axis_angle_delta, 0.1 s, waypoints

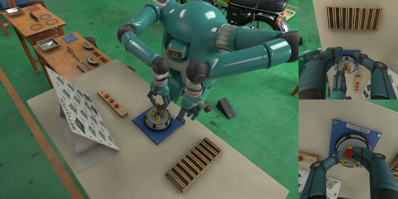R 403 157 108, 0 0 -100, -32 95 0, 23, tips 0 -20 145, 12 19 147, -12 20 147. L 427 348 205, -1 1 -100, 100 -1 -1, 27, tips 0 23 145, 12 -22 146, -12 -22 146. Base. Camera 882 630 848, -46 -52 -72, -76 65 1

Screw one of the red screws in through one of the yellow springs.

right position: 0.1 0.0 -0.1; rotation: 0.00 0.01 1.00 42.4; gripper: 2.3; thumb: 0.0 0.1 0.0; index: 0.0 0.0 0.0; middle: 0.0 0.0 0.0
left position: 0.0 0.0 0.0; rotation: 0.58 0.02 0.81 0.3; gripper: 2.8; thumb: 0.0 0.1 0.0; index: 0.0 -0.1 0.0; middle: 0.0 0.0 0.0
base: 0.0 0.0 0.0
